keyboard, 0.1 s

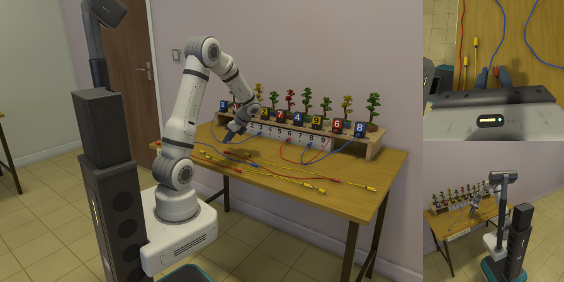R 55 491 1280, -46 82 34, 60 1 80, 26. Base. Camera 568, -1 36 93, 100 4 0

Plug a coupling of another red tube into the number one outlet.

-
